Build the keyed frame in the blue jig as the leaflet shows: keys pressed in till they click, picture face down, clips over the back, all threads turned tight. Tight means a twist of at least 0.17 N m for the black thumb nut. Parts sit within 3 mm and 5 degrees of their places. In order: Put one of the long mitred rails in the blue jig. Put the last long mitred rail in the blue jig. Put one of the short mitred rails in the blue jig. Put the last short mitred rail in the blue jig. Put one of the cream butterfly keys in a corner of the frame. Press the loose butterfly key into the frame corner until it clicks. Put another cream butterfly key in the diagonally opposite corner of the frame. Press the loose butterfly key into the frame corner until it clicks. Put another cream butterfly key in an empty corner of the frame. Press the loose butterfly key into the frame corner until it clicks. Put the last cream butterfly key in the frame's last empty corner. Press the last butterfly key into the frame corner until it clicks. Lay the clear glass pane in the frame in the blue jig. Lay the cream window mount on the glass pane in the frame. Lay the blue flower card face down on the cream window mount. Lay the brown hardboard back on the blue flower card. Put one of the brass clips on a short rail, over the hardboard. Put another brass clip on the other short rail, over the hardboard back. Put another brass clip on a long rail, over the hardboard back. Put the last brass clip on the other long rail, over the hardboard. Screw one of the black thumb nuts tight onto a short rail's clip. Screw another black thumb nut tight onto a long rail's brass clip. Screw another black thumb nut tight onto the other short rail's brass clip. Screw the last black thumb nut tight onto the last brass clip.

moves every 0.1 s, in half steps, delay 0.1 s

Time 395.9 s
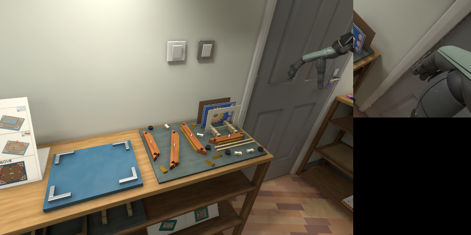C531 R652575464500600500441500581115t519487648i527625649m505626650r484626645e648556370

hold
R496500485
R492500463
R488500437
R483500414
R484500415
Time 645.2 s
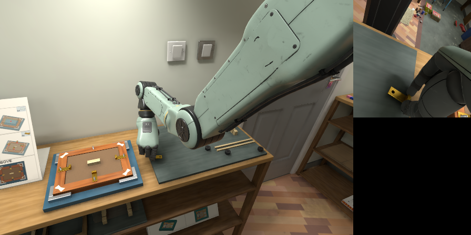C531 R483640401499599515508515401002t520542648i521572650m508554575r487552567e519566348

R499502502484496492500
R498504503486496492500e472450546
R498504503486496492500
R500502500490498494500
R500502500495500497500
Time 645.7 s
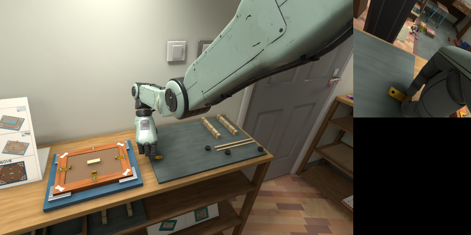C531 R483640401507600500512499401002t520542648i521572650m508554575r487552567e510552362

hold
hold
hold
Rt501505499i501495499
Rt501500500i500499500
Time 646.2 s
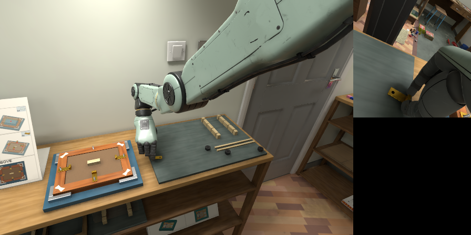C531 R483640401507600499512499401002t520542648i521572650m508554575r487552567e510551363

Rt500499500i500501500
hold
Rt500499500i500501500
Ri500501500
Rt500495500i499505500
Rt500495500i499505500
Rt500495500i499505500
Rt500496500
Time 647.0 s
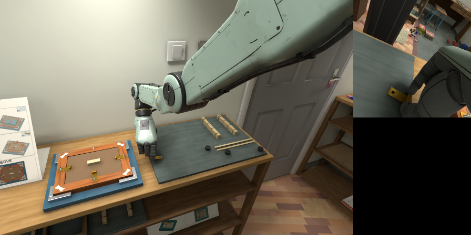C531 R483641401507600499512499401009t520537648i521577650m508554575r487552567e510551363

R500500500503500502500
R501496498509502505500
R502492497512504507500t500501500
R503490495514504508500i500499500m500499503r500499502
R502490497514502508500t500500501m500498508r500498506
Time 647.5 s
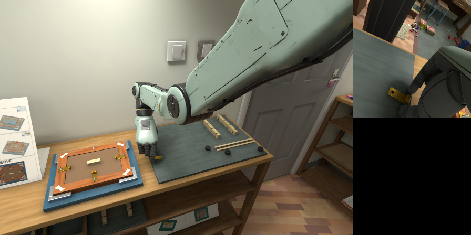C531 R483640401504600505510504401014t520534648i520579650m508554575r487552567e514558357

R501492498513502506500m500498509r500499506
R501492498513504506500t499499500m499500508r500499507
R502492497514504508500i500500501m499500506r500499506
R502492497514504508500m500500503r500499505
R502492497513504506500m500500503
